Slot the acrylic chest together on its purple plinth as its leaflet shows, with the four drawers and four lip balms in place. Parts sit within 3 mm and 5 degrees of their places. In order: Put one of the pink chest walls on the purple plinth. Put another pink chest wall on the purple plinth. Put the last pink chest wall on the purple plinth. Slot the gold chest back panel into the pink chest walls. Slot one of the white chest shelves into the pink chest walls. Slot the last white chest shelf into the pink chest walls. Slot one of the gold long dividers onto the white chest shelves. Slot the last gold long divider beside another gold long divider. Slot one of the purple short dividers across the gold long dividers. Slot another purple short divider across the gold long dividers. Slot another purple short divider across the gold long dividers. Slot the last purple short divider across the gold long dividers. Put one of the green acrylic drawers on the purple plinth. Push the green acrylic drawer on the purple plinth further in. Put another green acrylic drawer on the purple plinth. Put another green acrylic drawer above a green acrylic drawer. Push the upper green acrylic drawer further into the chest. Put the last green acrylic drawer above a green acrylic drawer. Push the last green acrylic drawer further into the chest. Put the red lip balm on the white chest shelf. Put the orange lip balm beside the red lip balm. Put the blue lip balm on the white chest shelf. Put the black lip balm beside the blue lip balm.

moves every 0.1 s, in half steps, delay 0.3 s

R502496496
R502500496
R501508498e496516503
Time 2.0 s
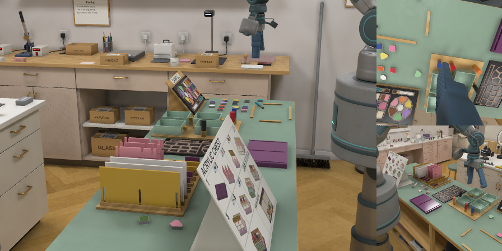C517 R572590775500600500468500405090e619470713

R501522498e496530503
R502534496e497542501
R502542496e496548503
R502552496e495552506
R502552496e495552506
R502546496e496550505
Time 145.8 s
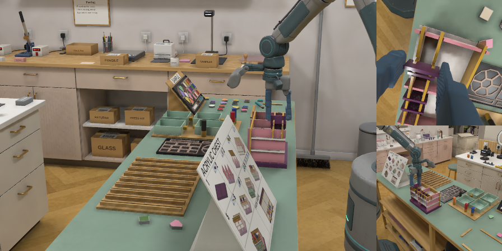C517 R572626665500600500402500519050e619502607

R503506495500502500500
R503508495
R500508496
R501508498
R501508498
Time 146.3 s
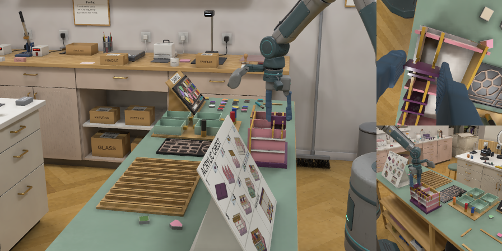C517 R573627665500600500402500520050e618502608

R501508498
R501508498
R502508496
R502510496
R502510496
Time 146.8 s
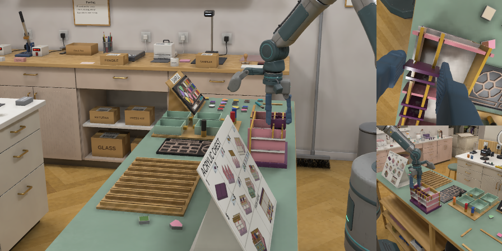C517 R572630665500600500402500520050e617503609

R501508498
R501508498
R501508498
R502508496
R502508496
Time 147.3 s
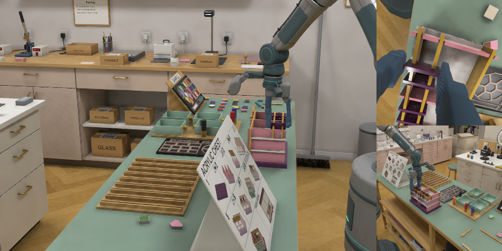C517 R572633665500600500402500520050e616504610

hold
hold
hold
R501498498500500500510
R501498498500500500509
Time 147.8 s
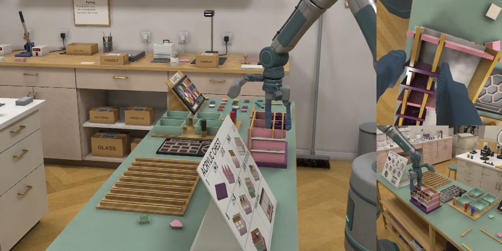C517 R572635665500600500402500520050e615505611

hold
hold
R501486498
R499466497
R496444498
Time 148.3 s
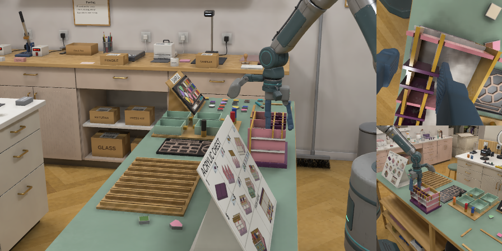C517 R572635665500600500402500520060e615505611

R499428497
R501430498
R501444498
R501466498
R501484498
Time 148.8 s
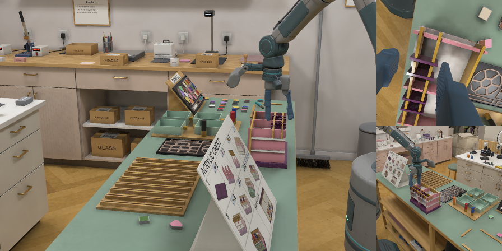C517 R572622665500600500402500520060e620501606

hold
hold
hold
B500499500
B501495500
B501489500
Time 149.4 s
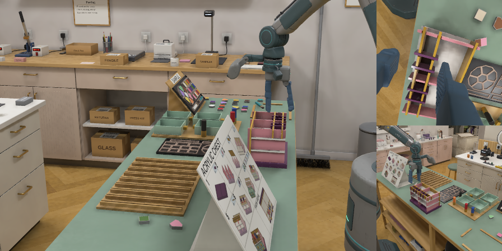C517 R572618665500600500402500520060e621500604

B502483500
B503478500
B504472500
B504467500
B505461499
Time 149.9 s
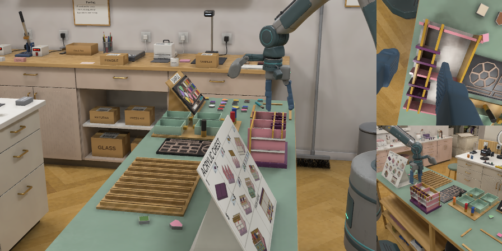C517 R573618672500600500402500520060e622500610

B505456499
B506451499
B507447500
B507443500
B508439500
